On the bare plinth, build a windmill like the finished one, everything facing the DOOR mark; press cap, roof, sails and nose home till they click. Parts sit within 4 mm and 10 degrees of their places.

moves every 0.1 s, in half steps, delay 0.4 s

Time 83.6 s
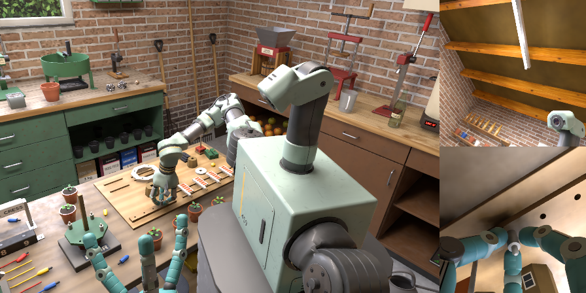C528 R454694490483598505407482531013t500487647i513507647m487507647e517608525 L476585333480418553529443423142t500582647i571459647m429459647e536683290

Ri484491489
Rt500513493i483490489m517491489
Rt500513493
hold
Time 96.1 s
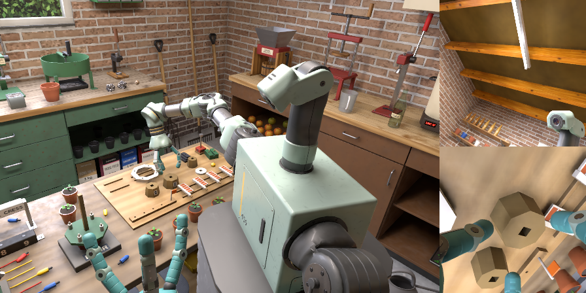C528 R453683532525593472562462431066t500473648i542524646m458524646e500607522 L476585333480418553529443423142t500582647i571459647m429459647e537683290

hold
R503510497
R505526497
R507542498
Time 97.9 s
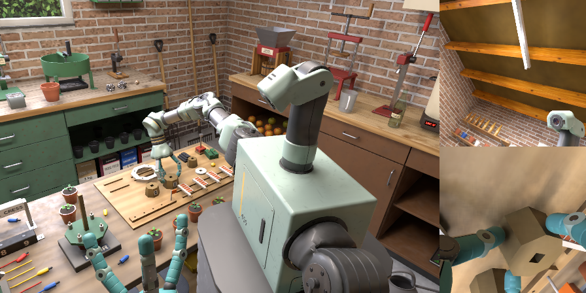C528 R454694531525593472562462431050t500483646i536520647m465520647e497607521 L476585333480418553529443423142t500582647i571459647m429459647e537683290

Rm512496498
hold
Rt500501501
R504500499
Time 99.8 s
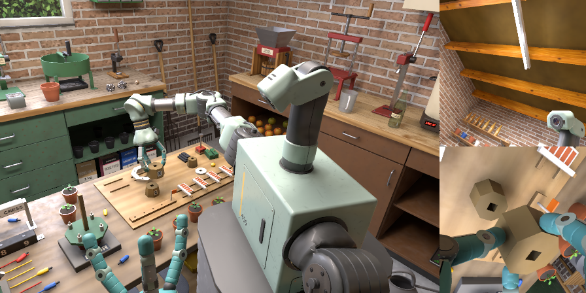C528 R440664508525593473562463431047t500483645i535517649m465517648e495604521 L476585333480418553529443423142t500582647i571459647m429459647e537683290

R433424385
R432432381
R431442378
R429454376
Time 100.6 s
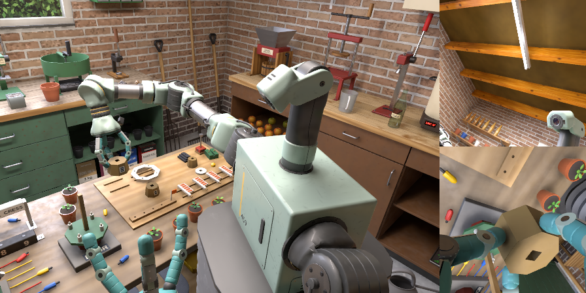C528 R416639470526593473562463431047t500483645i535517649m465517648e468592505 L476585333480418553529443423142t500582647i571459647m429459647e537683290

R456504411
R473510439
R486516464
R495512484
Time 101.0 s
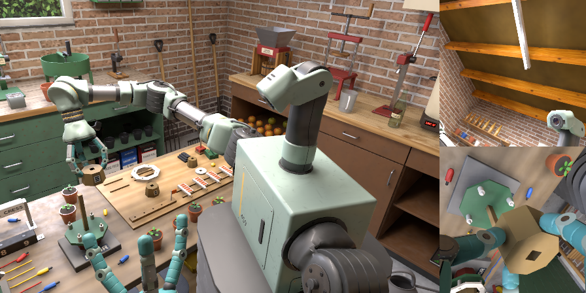C528 R403636450526593473563463431047t500483645i535517649m465517648e454590491 L476585333480418553529443423142t500582647i571459647m429459647e537683290

hold
hold
hold
hold
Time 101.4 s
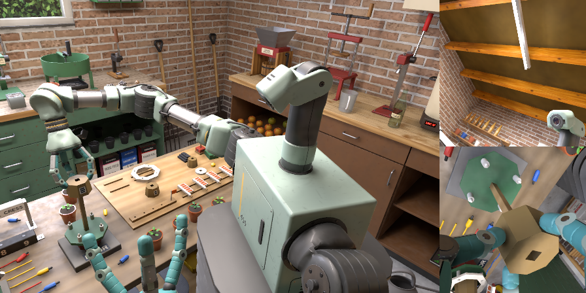C528 R399639442526593473563463432047t500483645i535517649m465517648e449591485 L476585333480418553529443423142t500582647i571459647m429459647e537683290

R505498497
R505498497502500501500
R505500497504498501500
R505500497
R506504495
R503506497
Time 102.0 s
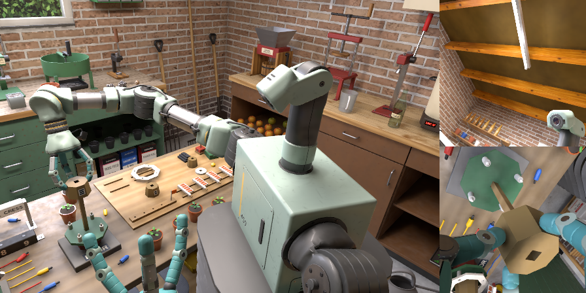C528 R399639442525593473563463432047t500483645i535517649m465517648e449591485 L476585333480418553529443423142t500582647i571459647m429459647e537683290

R503508497
R502508499
R505508497
R504508499
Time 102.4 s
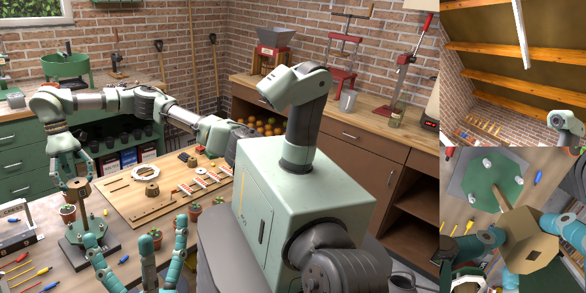C528 R399640441525593475564464432047t500483645i535517649m465517648e449591485 L476585333480418553529443423142t500582647i571459647m429459647e537683290

hold
hold
hold
hold
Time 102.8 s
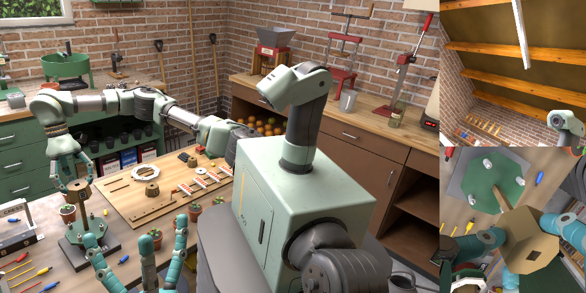C528 R399642441525593475564464432047t500483645i535517649m466517648e449592485 L476585333480418553529443423142t500582647i571459647m429459647e537683290

R502514499501500502500
R502532499
R502556499
R502570499
R502580499
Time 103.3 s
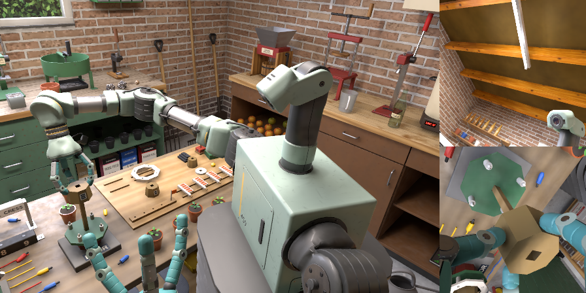C528 R399643441525593475564464432047t500483645i535517649m466517648e449593485 L476585333480418553529443423142t500582647i571459647m429459647e537683290

R502582499
R502584499
R502580499
R502572499
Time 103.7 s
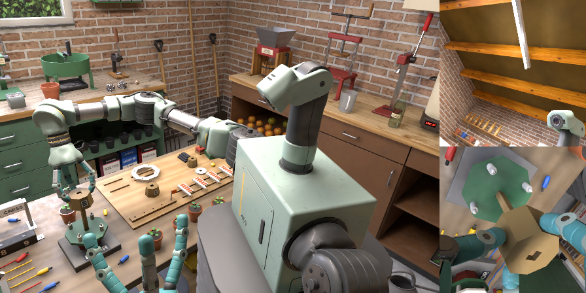C528 R399653441525594475564465432047t500483645i535517649m466517648e449599486 L476585333480418553529443423142t500582647i571459647m429459647e537683290

R502560499
R502544499502500501500
R502528499
hold
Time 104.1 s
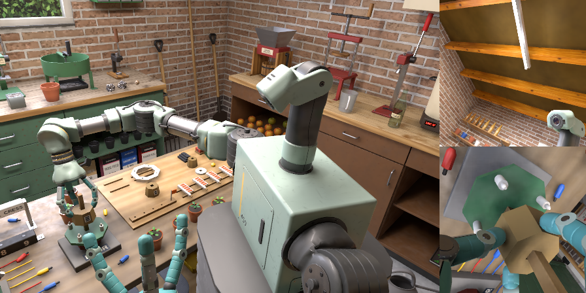C528 R399668441525594475564465432047t500484645i535517649m466517648e449606485 L476585333480418553529443423142t500582647i571459647m429459647e537683290

hold
hold
Rt500499501i491498499m509498499
Rt500500501i497499500m503499500
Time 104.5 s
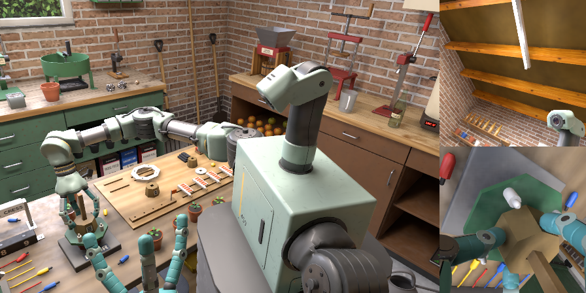C528 R399675441525594476564466432047t500484645i535518649m466517648e449609484 L476585333480418553529443423142t500582647i571459647m429459647e537683290

Rt500499500i501500500m499500500
Rt500498500i502501500m498501500
Rt500496499i503502499m497502499
Rt500495499i503503499m497503499
Rt500481500i506505498m493506498
Rt500474501i510508498m488509499
Rt500470501i515511498m483511499
Rt500472500i519512499m480512499
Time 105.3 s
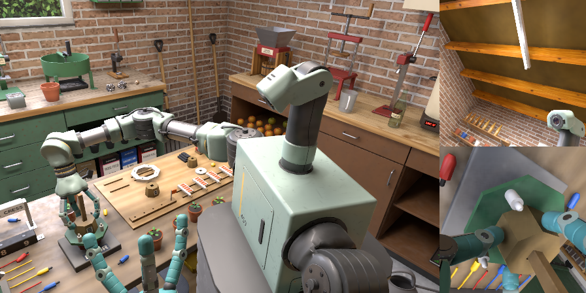C528 R399676441525594476564466432053t500480646i538519649m463519648e449609484 L476585333480418553529443423142t500582647i571459647m429459647e537683290

Rt500473500i521513499m478513499
Rt500474500i517510500m484510500
Rt500483500m491506499
Rm498502500
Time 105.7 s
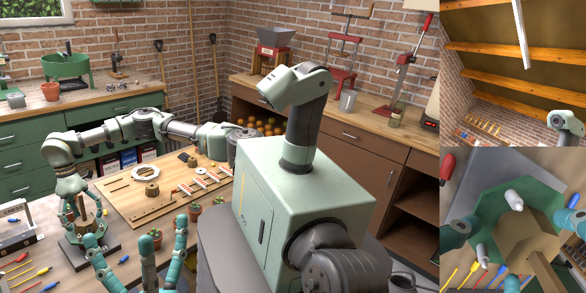C528 R399676441525594476564466432096t500450647i550529647m448529647e449609484 L476585333480418553529443423142t500582647i571459647m429459647e537683290

Rt500496500
Rt500499500
hold
hold
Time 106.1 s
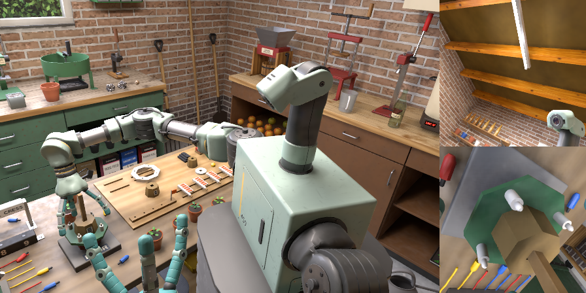C528 R399676441525594476564466432142t500420647i571541647m429541647e449609484 L476585333480418553529443423142t500582647i571459647m429459647e537683290

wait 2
R502494499
R502478499
R502454499
R504422499
R504394499
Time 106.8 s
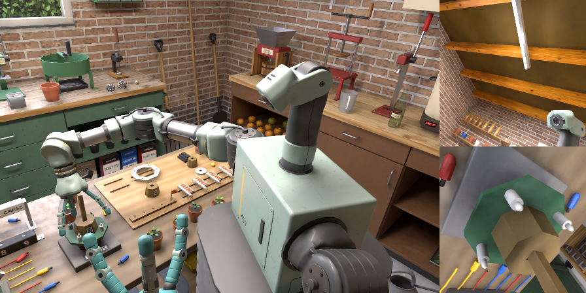C528 R399676441525594476564466432142t500418647i571541647m429541647e449609484 L476585333480418553529443423142t500582647i571459647m429459647e537683290

R504370499
R506360502499496502500
R510380522498482506500
R516414551496462513500
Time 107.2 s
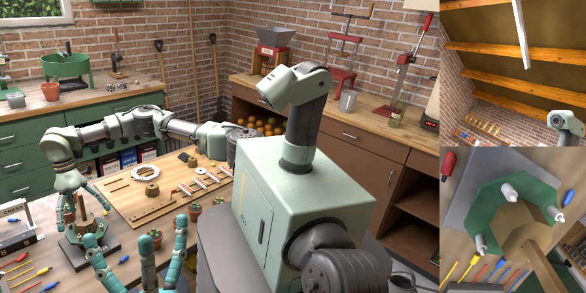C528 R399668441524594476564466432142t500418647i571541647m429541647e449604485 L476585333480418553529443423142t500582647i571459647m429459647e537683290

R525460583494440521500
R532496608492424525500
R538524621492414527500
R539538625494408527500
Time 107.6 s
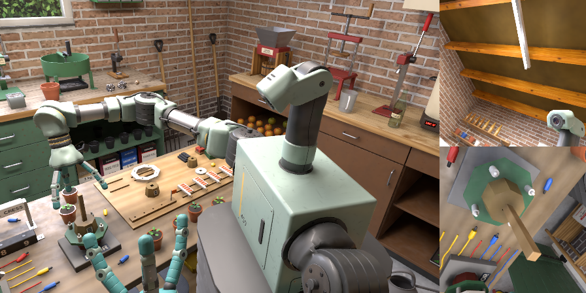C528 R400647443523594477569467435142t500418647i571541647m429541647e451594488 L476585333480418553529443423142t500582647i571459647m429459647e537683290

R540550623494406525500
R542556624497406524500
R542562622497408522500
R544568622500406521500
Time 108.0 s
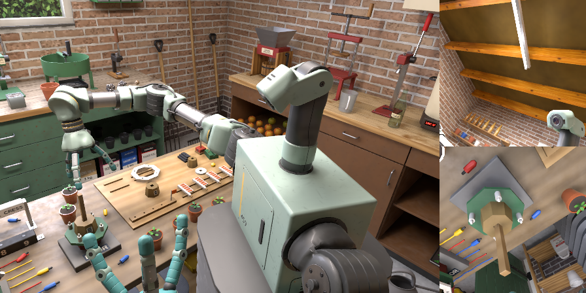C528 R405646462518597482593477473142t500418647i571541647m429541647e461593500 L476585333480418553529443423142t500582647i571459647m429459647e537683290

R544572622500406519500
R545576620500406519500
R543580620503406518500
R541580617504408516500
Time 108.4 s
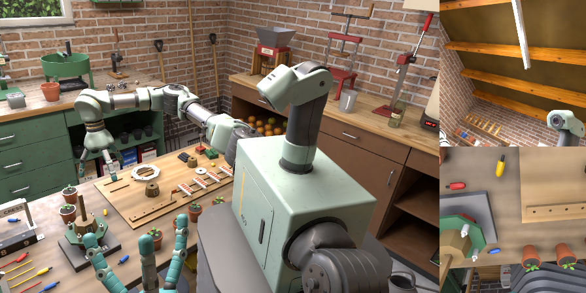C528 R411656483513598488596491527142t500418647i571541647m429541647e474598510 L476585333480418553529443423142t500582647i571459647m429459647e537683290

R539578612506410514500
R537574605507414512500
R533566592505424510500
R528554578506436508500
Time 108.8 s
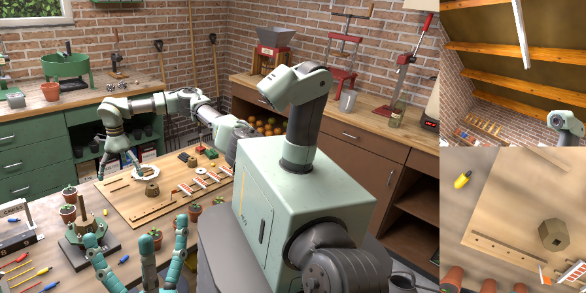C528 R418670504507600494568500574142t500418647i571541647m429541647e485602517 L476585333480418553529443423142t500582647i571459647m429459647e537683290

R520538556505452506500
R515526538505466504500
R509512519
R506504508502492501500
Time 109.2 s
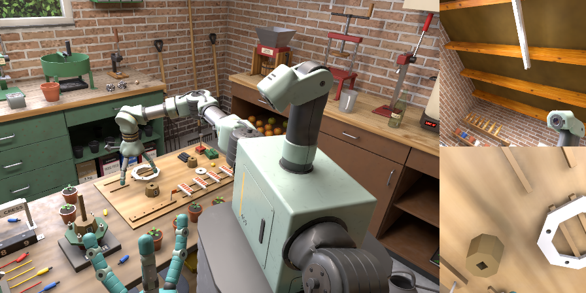C528 R424683522502600499525500597142t500418647i571541647m429541647e491605519 L476585333480418553529443423142t500582647i571459647m429459647e537683290

hold
hold
hold
Rt500502499i502502499m498501499
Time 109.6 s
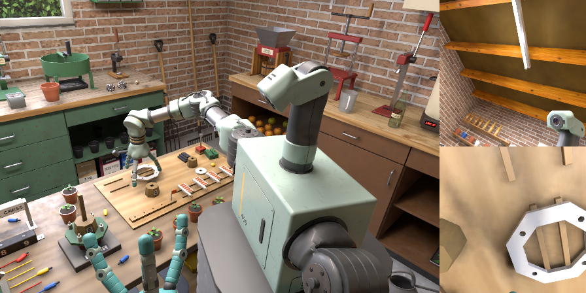C528 R426688529500600502506498600142t500418647i571541647m429541647e492605520 L476585333480418553529443423142t500582647i571459647m429459647e537683290

Rt500507502
Rt500525507
Rt500525506
Rt500525504
Rt500526501
Rt500526500
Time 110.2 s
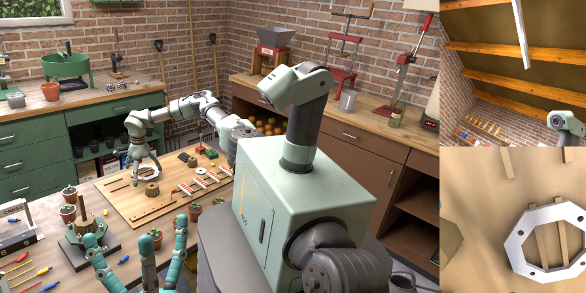C528 R426688529500600502506498600142t500424648i572542646m428542646e492605520 L476585333480418553529443423142t500582647i571459647m429459647e537683290

Rt500525497
Rt500523495
Rt500517495
Rt500512495
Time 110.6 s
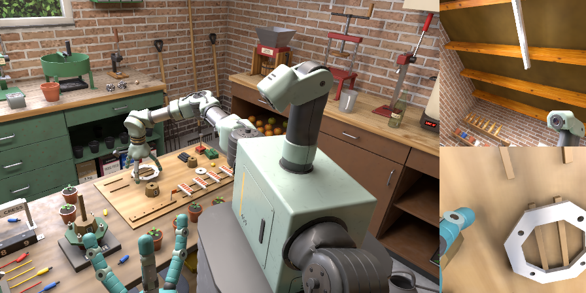C528 R426688529500600502506498600123t500459654i573542646m427542646e492605520 L476585333480418553529443423142t500582647i571459647m429459647e537683290

hold
Rt500502499
R502498499
R502508499
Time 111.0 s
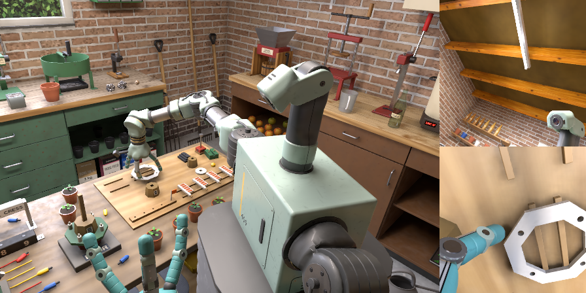C528 R426688529500600502506498600105t500487649i573542646m427542646e492605520 L476585333480418553529443423142t500582647i571459647m429459647e537683290

R504520499500498500500
R504532499
R504536501
R503532503
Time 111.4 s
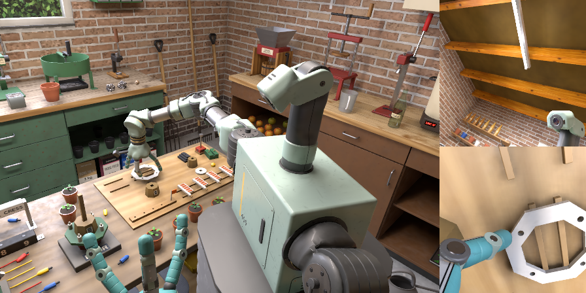C528 R426689529500600502506498600103t500490647i573542646m427542646e492605520 L476585333480418553529443423142t500582647i571459647m429459647e537683290

R502522507
hold
R503502503
hold
